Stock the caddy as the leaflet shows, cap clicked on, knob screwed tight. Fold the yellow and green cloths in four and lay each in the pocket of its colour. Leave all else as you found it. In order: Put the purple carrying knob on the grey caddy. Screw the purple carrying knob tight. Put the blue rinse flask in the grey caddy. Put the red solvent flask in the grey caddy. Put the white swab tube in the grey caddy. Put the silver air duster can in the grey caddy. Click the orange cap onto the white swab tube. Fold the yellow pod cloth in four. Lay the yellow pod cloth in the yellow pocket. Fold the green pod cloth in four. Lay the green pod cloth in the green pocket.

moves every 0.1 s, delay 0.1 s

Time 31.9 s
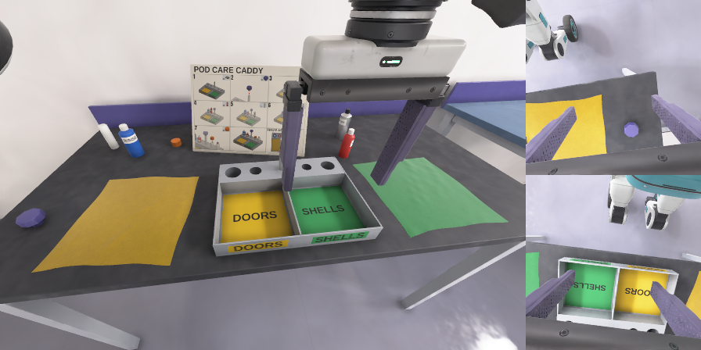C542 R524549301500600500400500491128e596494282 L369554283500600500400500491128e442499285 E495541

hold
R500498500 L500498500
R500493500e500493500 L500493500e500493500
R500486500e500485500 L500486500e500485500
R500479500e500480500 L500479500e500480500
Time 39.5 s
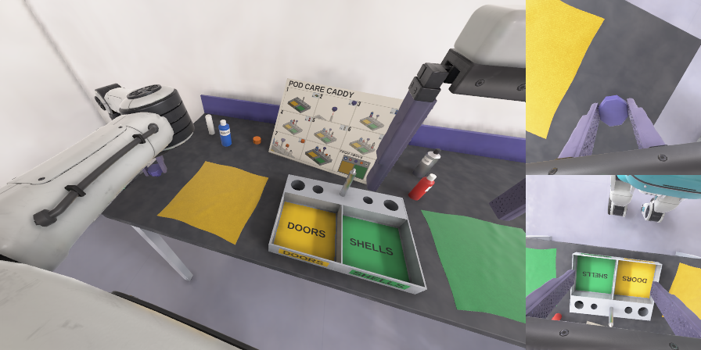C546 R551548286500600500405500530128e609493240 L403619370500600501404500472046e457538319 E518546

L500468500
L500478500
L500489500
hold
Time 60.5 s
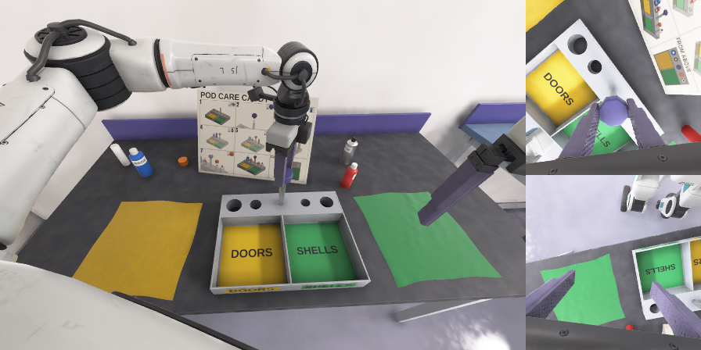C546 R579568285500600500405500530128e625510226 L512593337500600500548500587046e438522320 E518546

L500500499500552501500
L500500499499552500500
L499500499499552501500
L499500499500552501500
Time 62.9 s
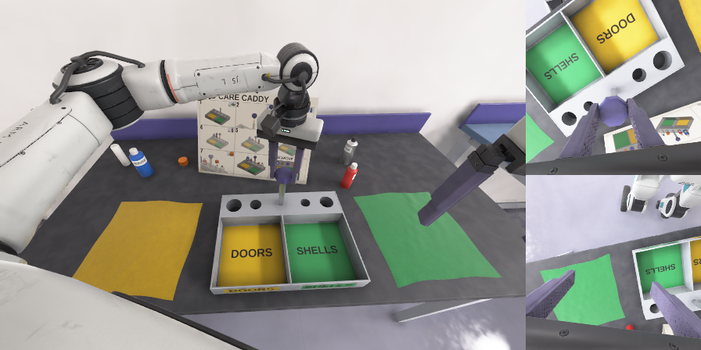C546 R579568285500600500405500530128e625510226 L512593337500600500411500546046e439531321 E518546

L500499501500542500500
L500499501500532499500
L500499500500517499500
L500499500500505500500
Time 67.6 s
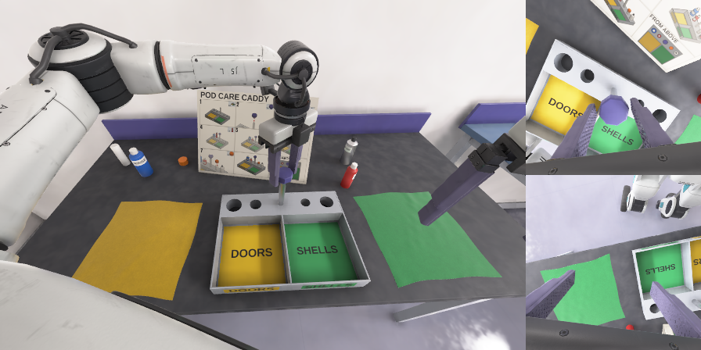C546 R579568285500600500405500530128e625510226 L512593337500600500569500573058e439523320 E518546

L500500500500476500500
L500500500500489500500
hold
hold
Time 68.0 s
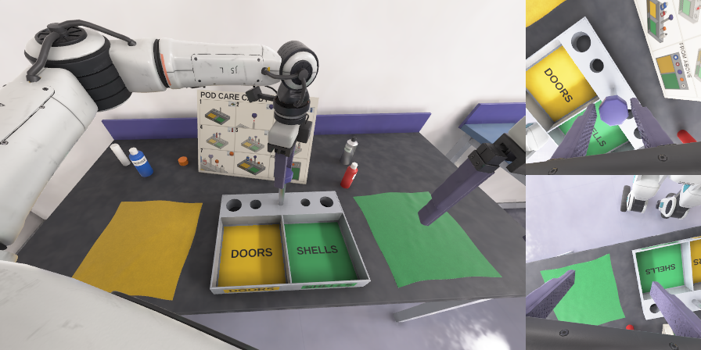C546 R579568285500600500405500530128e625510226 L512593337500600500536500593058e439522320 E518546

L500499500499501500478
hold
L500500500500500500500
hold
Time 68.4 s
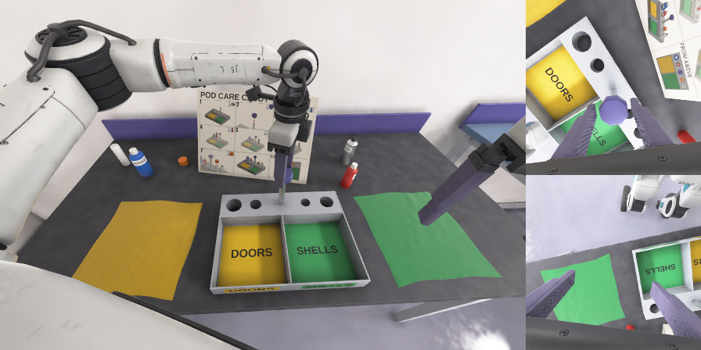C546 R579568285500600500405500530128e625510226 L512593337500600499537500593058e439522320 E518546

hold
hold
L500500499500507500500
L500500499500518500500
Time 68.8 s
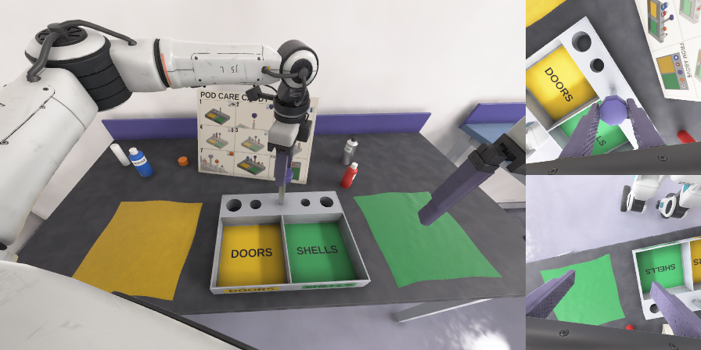C546 R579568285500600500405500530128e625510226 L512593337500600500538500593046e439522320 E518546

L500500499500531500500
L500500499500543500500
L500500499500549500500
L500500499500552500500
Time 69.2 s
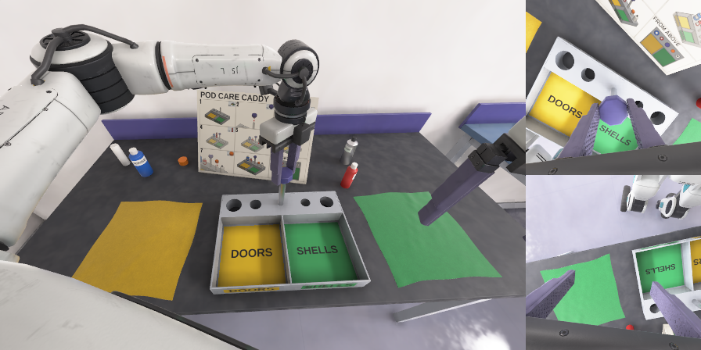C546 R579568285500600500405500530128e625510226 L512593337500600500579500562046e439523320 E518546

L500500499500552500500
L499500499500552500500e498501500
L499500499500552500500
L499500499500552500500
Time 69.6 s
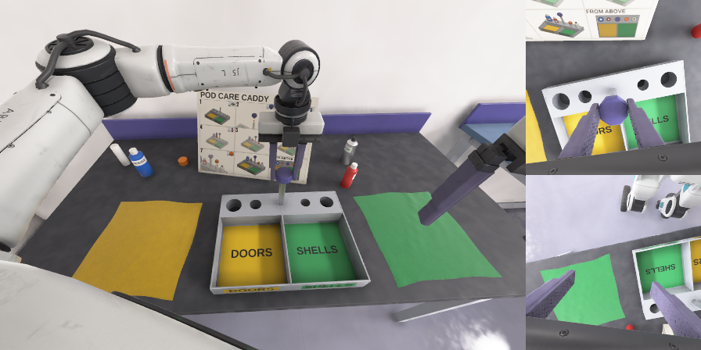C546 R579568285500600500405500530128e624510226 L512593337500600500599500489046e439525320 E518546

L499500499500552500500
L499500499500552500500
L498500499500552500500
L498500499500552500500
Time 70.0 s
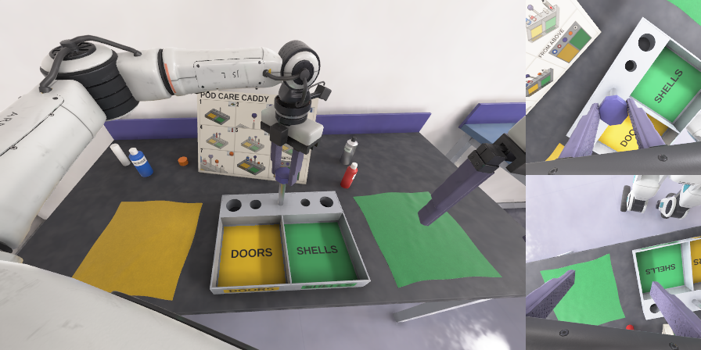C546 R579568285500600500405500530128e624510226 L512593337500600501563501422046e439526320 E518546

L498500499500552501500
L498500500500552501500
L498500500500552501500
L498500500500552501500
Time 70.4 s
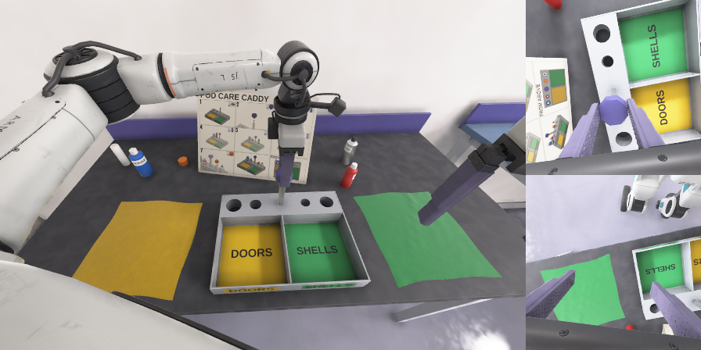C546 R579568285500600500405500530128e625510226 L512593337501600501490501401046e438528321 E518546

L498500500500552501500e500500500
L498500500500551501500
L498500501500551501500
L498500501500552501500
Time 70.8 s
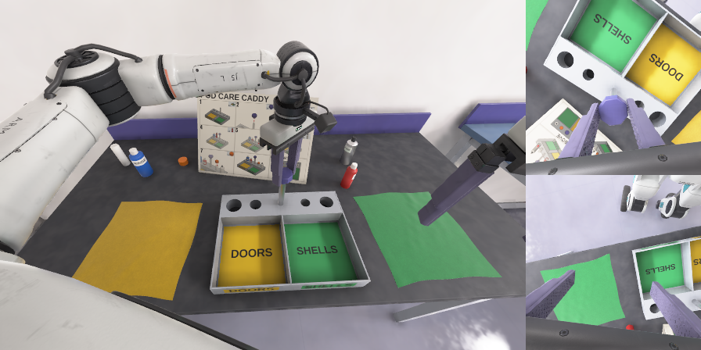C546 R579568285500600500405500530128e625510226 L512593337501600500422501437046e438529321 E518546

L499500501501551500500
L499500501501551500500
L499500501500551500500
L499500501500551500500
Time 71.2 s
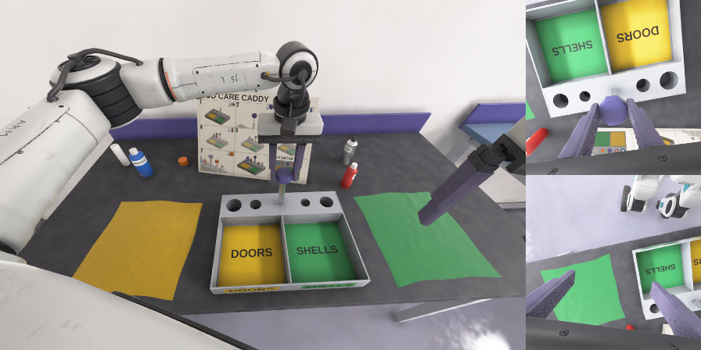C546 R579568285500600500405500530128e625510226 L512593337501600500400501510046e438530321 E518546

L499500501501552500500
L500500501501552500500e501498500
L500500501500546500500
L500499501500537500500
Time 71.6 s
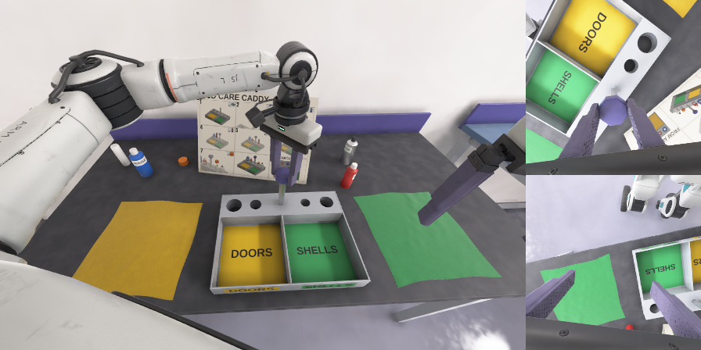C546 R579568285500600500405500530128e625510226 L512593337500600500435501576046e438531321 E518546

L500499500501524500500
L500499500501511500500
hold
L500499500500500500500
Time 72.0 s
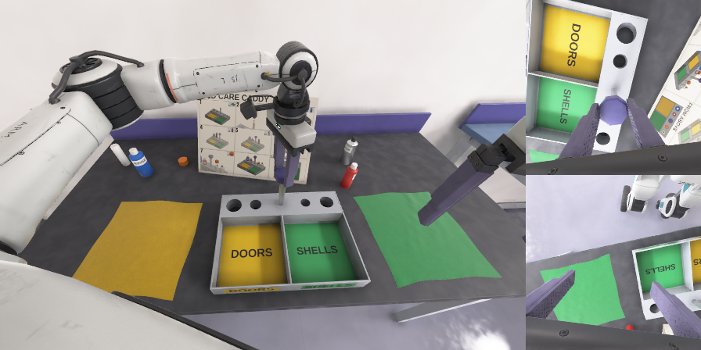C546 R579568285500600500405500530128e625510226 L512593337500600500461500592046e438531321 E518546

hold
hold
L500499500500500500512
hold
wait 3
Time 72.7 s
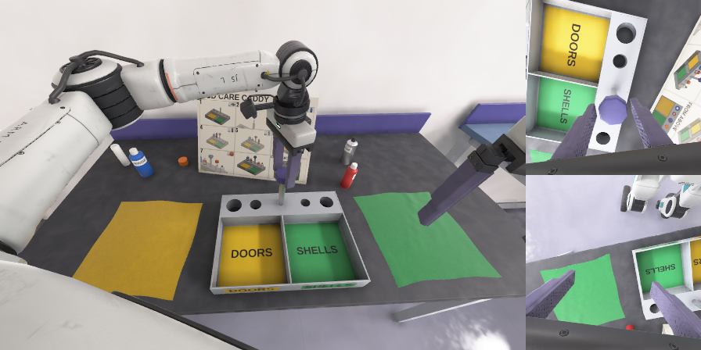C546 R579568285500600500405500530128e625510226 L512593337500600500461500592058e438531321 E518546

L500501500
L500501500500493500500
L500501500500482500500
L500500500500469500500
L500500500500457501500
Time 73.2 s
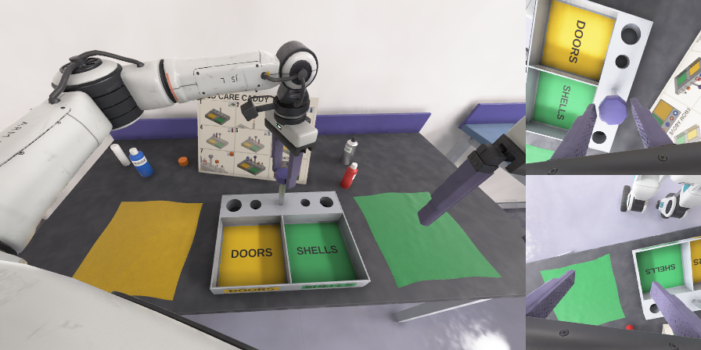C546 R579568285500600500405500530128e625510226 L512593337501600500449500586058e438531321 E518546

L500500500500451501500
L500500500500449500500
L500500500500449500500
L500500500500449500500
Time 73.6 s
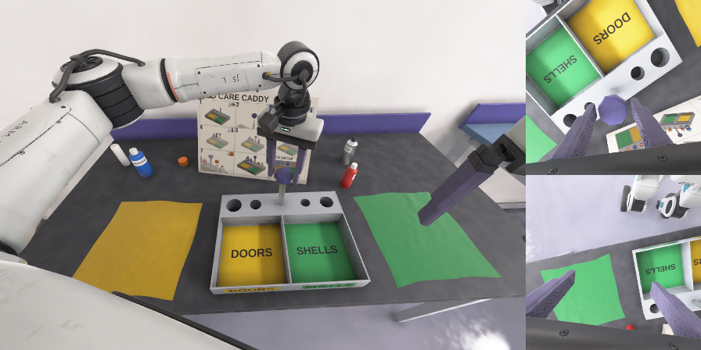C546 R579568285500600500405500530128e625510226 L512593337500600500406500533058e439531321 E518546

L500500500500449500500e501496500
L500499500500449500500
L500499500500448500500
L500500499499448500500
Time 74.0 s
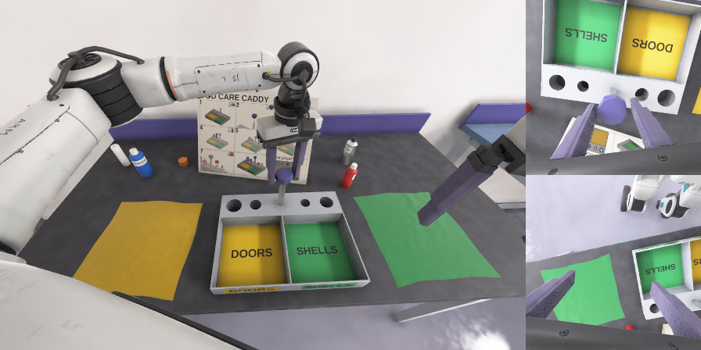C546 R579568285500600500405500530128e625510226 L512593337500600500409500458058e439530321 E518546

L500500500499449500500
L500500500500449500500e498494499
L500501500500449500500
L500500500500449500500
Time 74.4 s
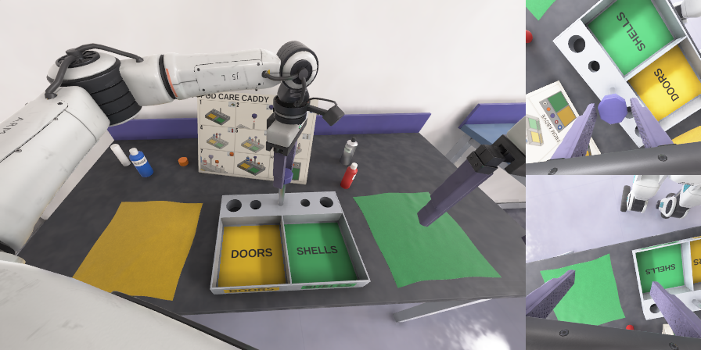C546 R579568285500600500405500530128e625510226 L512593337500600499466499406058e439528321 E518546

L500500500500448500500
L500500500500448500500
L500500500500449500500
L500500500500449501500
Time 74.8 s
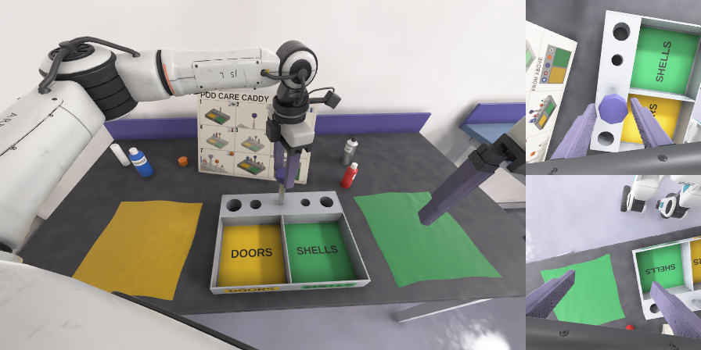C546 R579568285500600500405500530128e625510226 L512593337501600499542499409058e438527320 E518546

L500500500499449501500
L500500500500449500500
L500500500500449500500
L500499500500448500500
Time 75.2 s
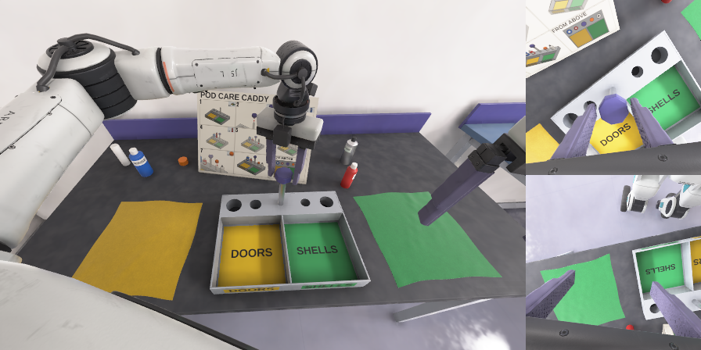C546 R579568285500600500405500530128e625510226 L512593337501600499593499464058e438526320 E518546

L501499500500448500500e501493499
L500500500500449501500
L500500500499449501500
L500500500500449500500
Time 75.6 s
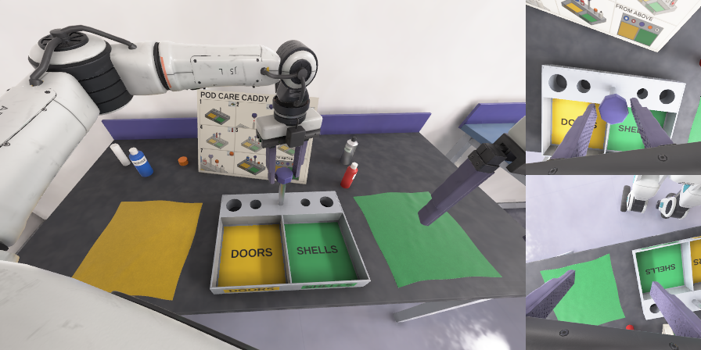C546 R579568285500600500405500530128e625510226 L512593337501600500591500541058e438523320 E518546

L500501500500454500500
L500500500500463500500
L500500500500476500500
L500500500500490500500
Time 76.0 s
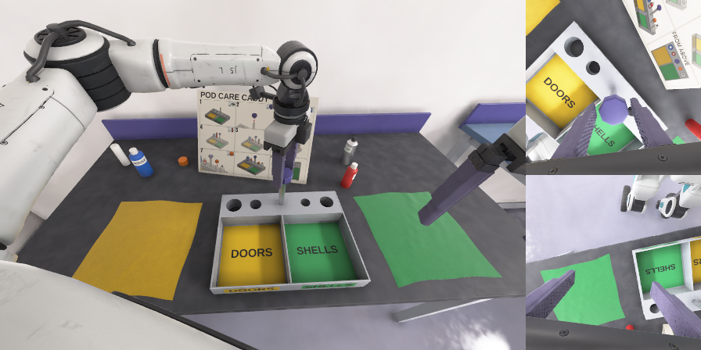C546 R579568285500600500405500530128e625510226 L512593337501600500545500589058e438522320 E518546

hold
hold
L500500500500500500478
hold
hold
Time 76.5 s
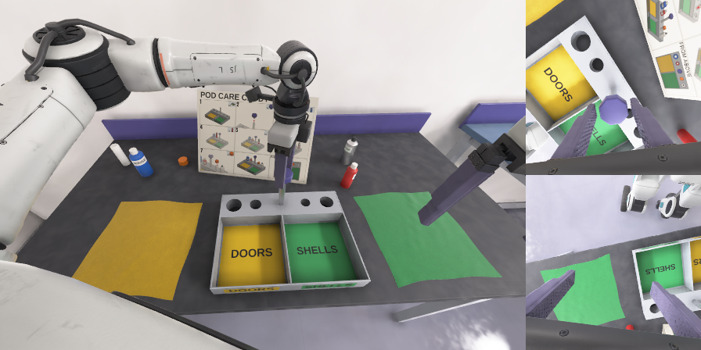C546 R579568285500600500405500530128e625510226 L512593337501600500537500593058e438522320 E518546

hold
hold
hold
L500500500500506500500
L500500500500517500500
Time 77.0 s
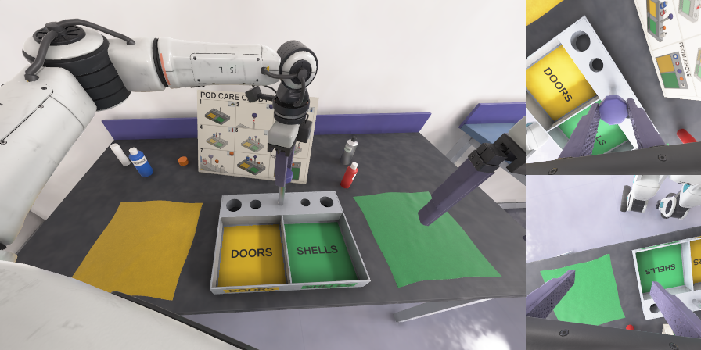C546 R579568285500600500405500530128e625510226 L512593337501600500537499593046e438522320 E518546

L500500500500530500500
L500500500500542500500
L500500500500548500500
L500500499500550500500
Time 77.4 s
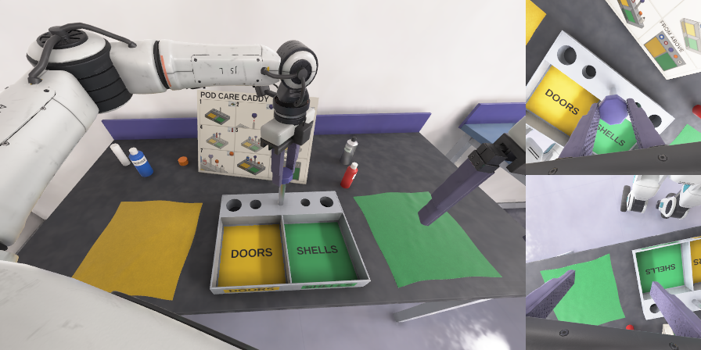C546 R579568285500600500405500530128e625510226 L512593337501600500572500569046e438523320 E518546

L500500499500551500500e499501500
L500500499500551500500
L499500499500550499500
L499500499500550499500
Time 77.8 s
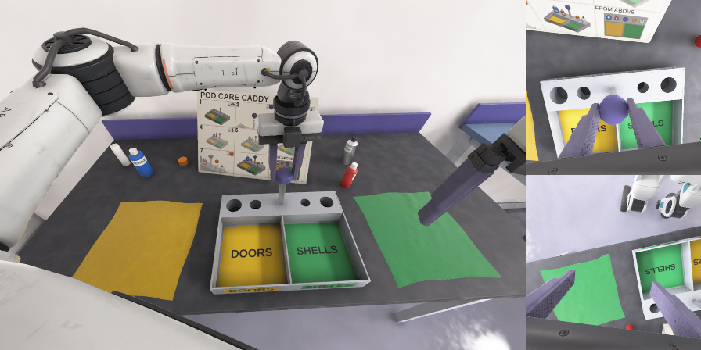C546 R579568285500600500405500530128e625510226 L512593337500600499600500500046e439525320 E518546

L499500499500551499500
L499500499500551499500
L499499499500550499500
L499499499499550500500
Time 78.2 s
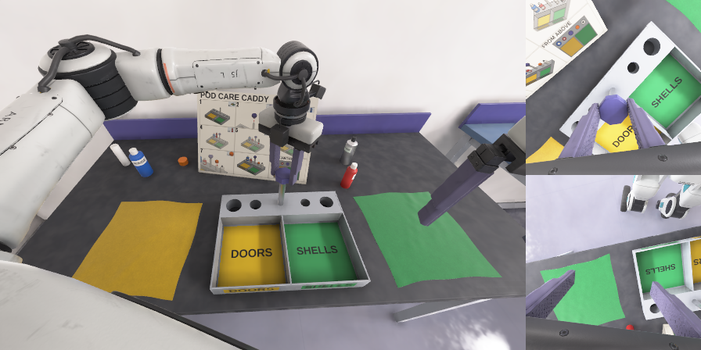C546 R579568285500600500405500530128e625510226 L512593337501600500572499431046e438527320 E518546

L499499499499545500500
L499499499499537500500
L499499500500526500500
hold
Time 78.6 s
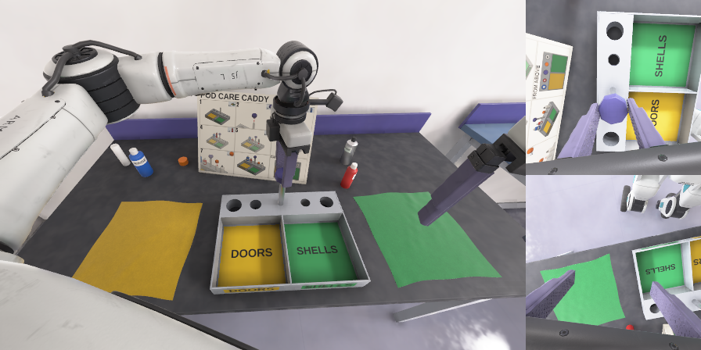C546 R579568285500600500405500530128e625510226 L512593337500600499517499402047e438528321 E518546

L501500500
hold
hold
L501500500500503500513
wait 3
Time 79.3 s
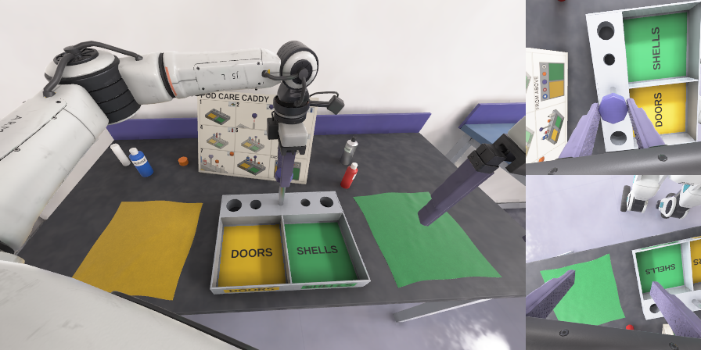C546 R579568285500600500405500530128e625510226 L512593337500600499508499400046e439528321 E518546

hold
hold
hold
hold
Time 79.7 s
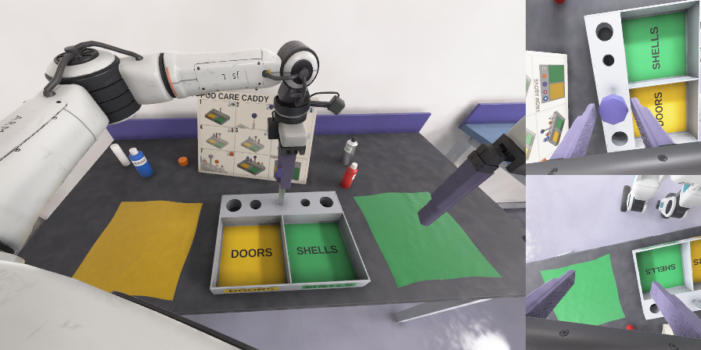C546 R579568285500600500405500530128e625510226 L512593337500600499506499400059e439528321 E518546

hold
hold
L499501500
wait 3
L500488500500499499500
L497477501501497499515
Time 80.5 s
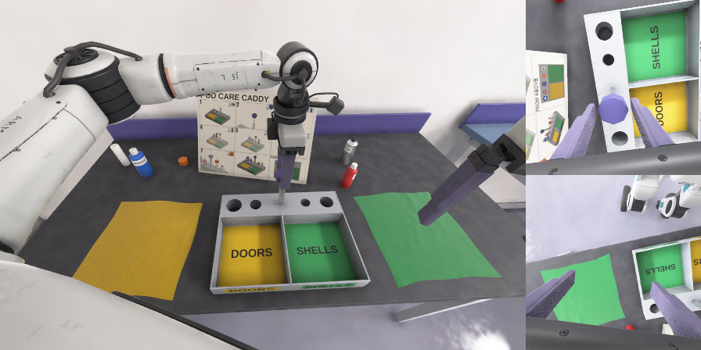C546 R579568285500600500405500530128e625510226 L512593337500600499506499400059e439528321 E518546

L489472504502493499500
L479476508501491498500e476486496
L466486513502489497500
L455498516502487497500
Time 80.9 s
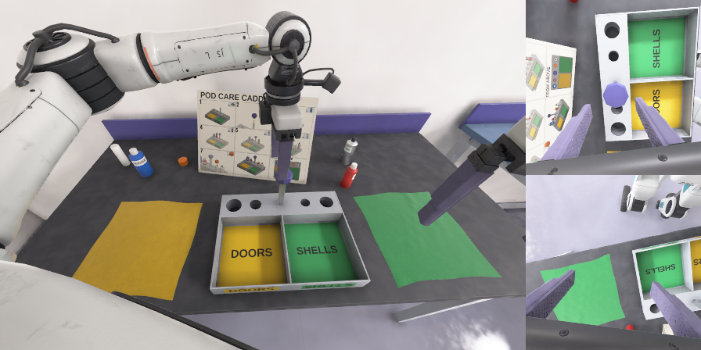C546 R579568285500600500405500530128e624510226 L507583339502600501514501401074e433523320 E518546

L450504518502486497500
L449506518502486497500
L449506518503486498500
L449506518503486498500
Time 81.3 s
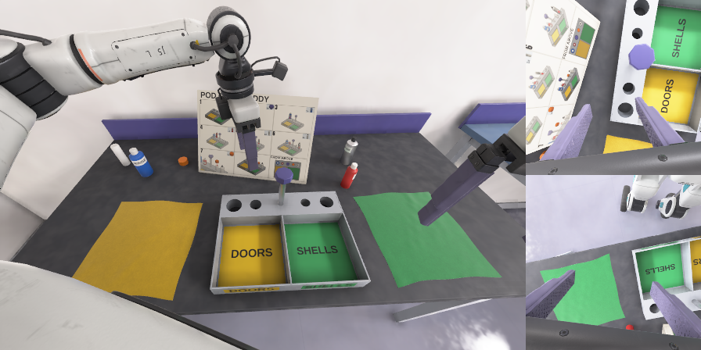C546 R579568285500600500405500530128e625510226 L486583346507600506535503406074e412525315 E518546

L450506518502486498500
L449506519502486497500
L449506519503486497500
L449506518503486498500e471504477
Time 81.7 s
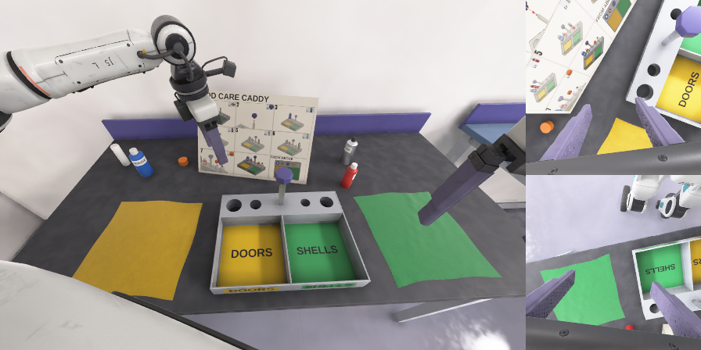C546 R579568285500600500405500530128e625510226 L464586354509599512554505416074e395529306 E518546

L449505518503486498500
L449505519503486497500
L449506519503486497500
L449506519503486498500
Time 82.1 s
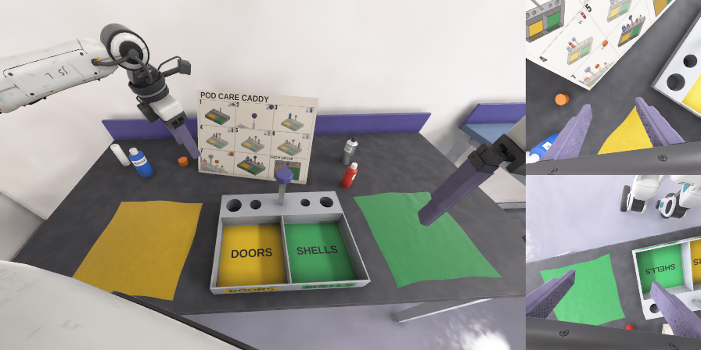C546 R579568285500600500405500530128e625510226 L441588362511598518571505430074e383532296 E518546

L449505518503486498500
L449505518503486497500
L448506519503486497500
L448506519503486498500
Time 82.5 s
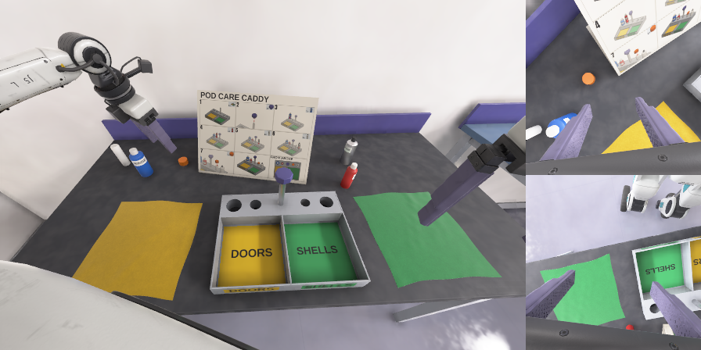C546 R579568285500600500405500530128e625510226 L419591370511596524584504446074e376534288 E518546

L449506518503486498500
L450505518503486497500
L454506517503488498500
L461508514503489498500
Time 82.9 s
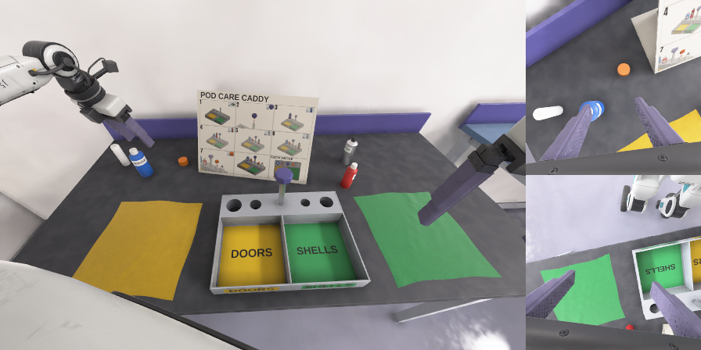C546 R579568285500600500405500530128e625510226 L396593378509595530594501466074e374535285 E518546

L475513509502492499500
L487516505501495500500
L496511502
hold
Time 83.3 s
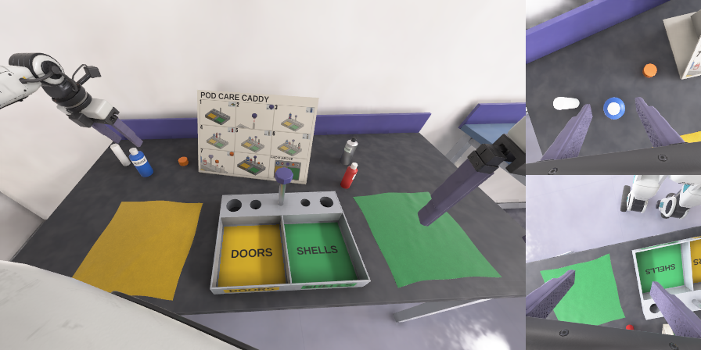C546 R579568285500600500405500530128e625510226 L384598383508594533597500477074e374537285 E518546

hold
hold
hold
hold
L501510501500499500500
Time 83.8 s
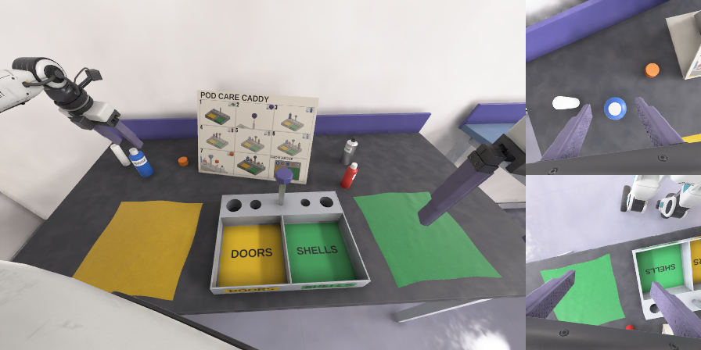C546 R579568285500600500405500530128e625510226 L384599383507594533598500478074e374537285 E518546

L501521501e500500501
L500528500
L500529500
L500527500
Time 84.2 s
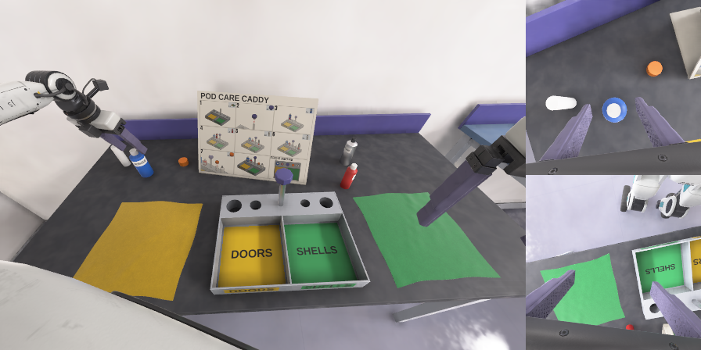C546 R579569285500600500405500530128e625510226 L384608383507594533598500479074e374538286 E518546

L500521500
L500512500
hold
hold
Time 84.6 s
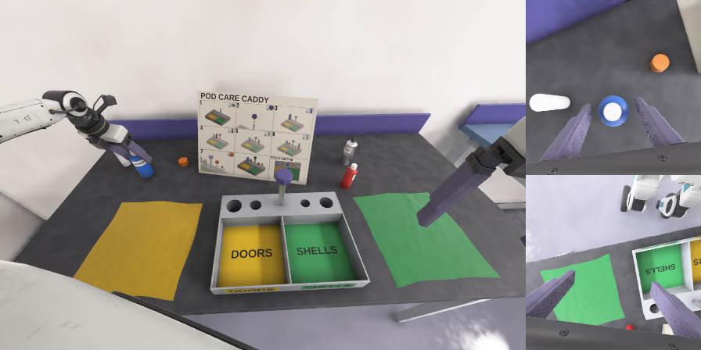C546 R579569285500600500405500530128e625510226 L384617383507594533598500479074e375540286 E518546

L500500500500500500462
L500500500
hold
hold
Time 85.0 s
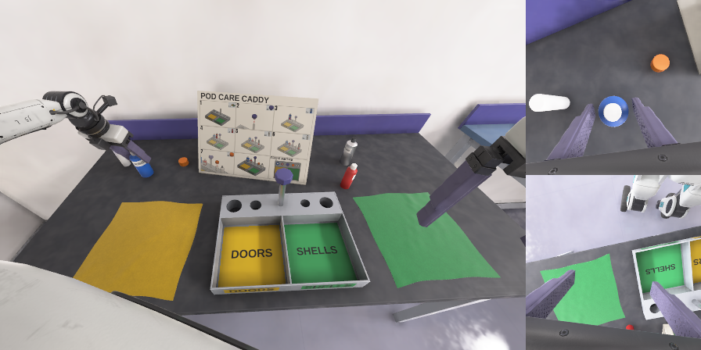C546 R579569285500600500405500530128e625510226 L384617383507594533598500479053e375540287 E518546

hold
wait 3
L502490499
L506481497
L518480491
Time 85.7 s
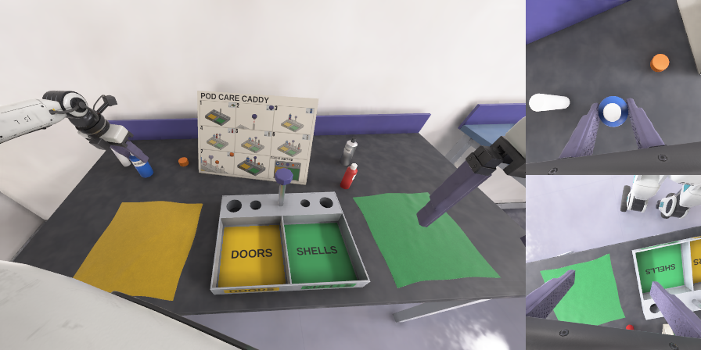C546 R579569285500600500405500530128e625510226 L384616382507594533598500479045e375540286 E518546

L530486484
L540490480
L546492477500500499500
L548493476
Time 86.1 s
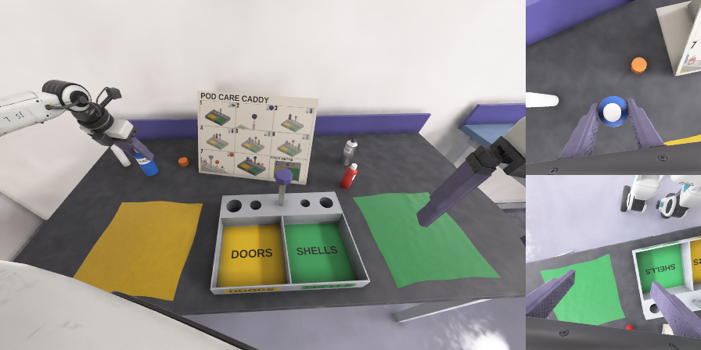C546 R579569285500600500405500530128e625510226 L396609377507594534598501479045e372538282 E518546

L548493475
L549494475
L549493475
L549493475
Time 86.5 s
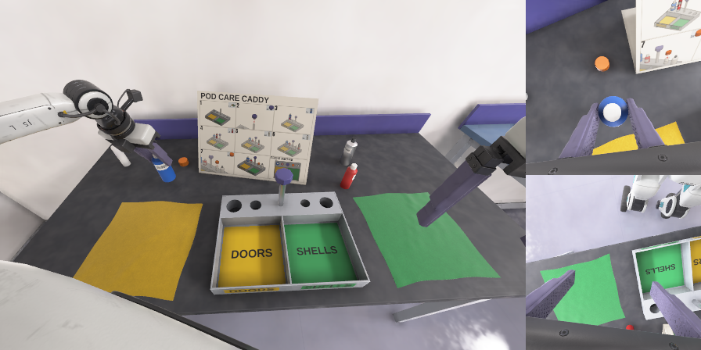C546 R579569285500600500405500530128e625510226 L417606366507594534598500479045e371538280 E518546

Re499500500 L549493476e508496514
L548493476
L548492476
L548493475
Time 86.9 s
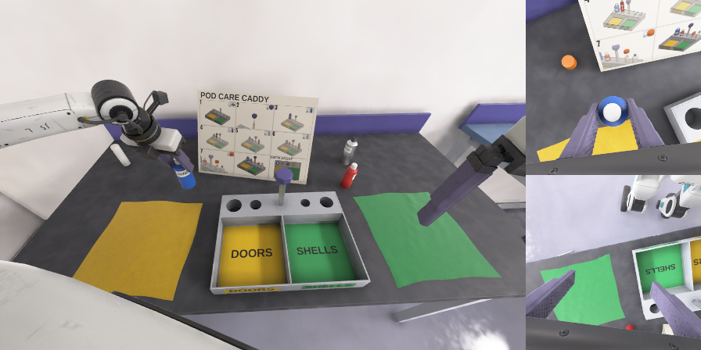C546 R579568285500600500405500530128e625510226 L439602355507594534598500479045e375536286 E518546

L548493475
L549493476e525494528
L548493476e531493530
L542494478e529494526
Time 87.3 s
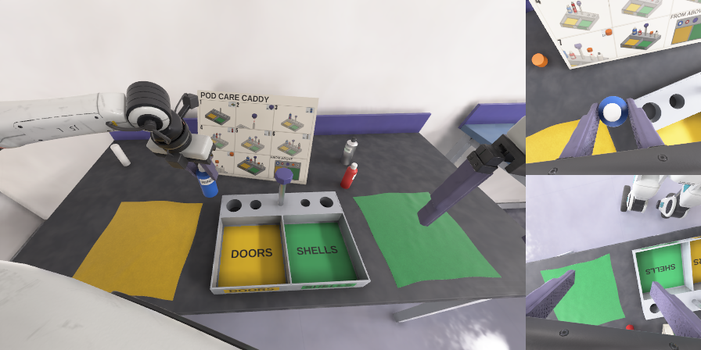C546 R579568285500600500405500530128e625510226 L460600345507594534598500479045e384535298 E518546

L535498482
L523505489
L512512494
L504510497
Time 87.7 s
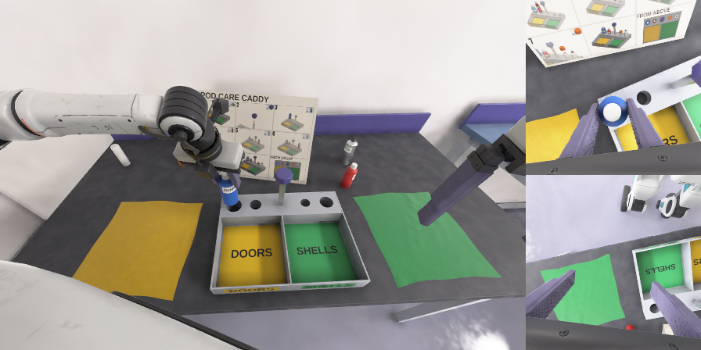C546 R579568285500600500405500530128e624510226 L476600337507594534598500479045e396534308 E518546

hold
hold
hold
L499503501
